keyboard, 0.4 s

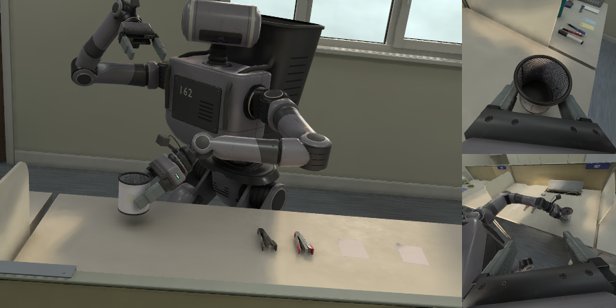R -227 252 1574, 49 51 -71, -82 -2 -58, 94. L -181 538 1179, -73 58 -37, -44 1 90, 74. Camera 612, 3 33 95, 99 -10 0

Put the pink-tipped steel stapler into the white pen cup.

L> a22 f29 w29 e4 x9
